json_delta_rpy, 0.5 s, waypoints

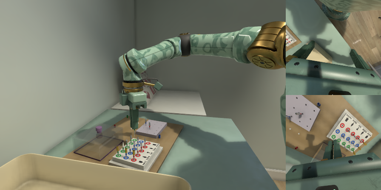R 417 -457 94, 0 0 -100, 0 100 0, 5. L 285 1 319, 0 0 -100, 0 100 0, 110. Base. Camera 611 65 335, -39 -89 -24, -92 40 0

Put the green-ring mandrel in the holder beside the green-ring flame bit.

{"right": {"position": {"x": -0.5, "y": 0.6, "z": -6.0}, "rotation": {"roll": 0.1, "pitch": -0.2, "yaw": 0.0}, "grip": 0.00}, "left": {"position": {"x": -0.2, "y": 0.3, "z": 0.1}}, "base": {"forward": 0.1, "left": 0.1, "turn_left": 0.0}}
